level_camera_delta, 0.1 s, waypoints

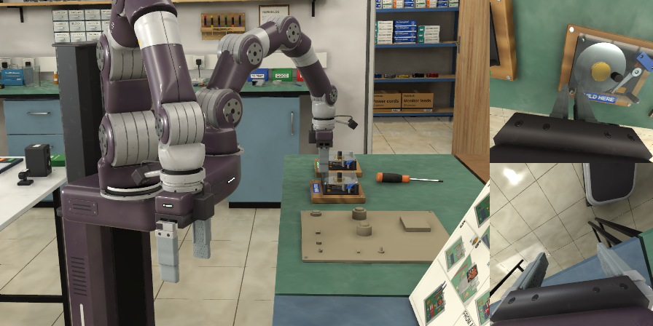R -101 390 966, 0 100 0, 41 0 91, 94. L 229 472 1902, 0 100 0, -7 0 -100, 15. Base. Camera 529, 0 23 97, 100 2 0

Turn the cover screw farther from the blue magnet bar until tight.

R500501499 L500500499500466500500
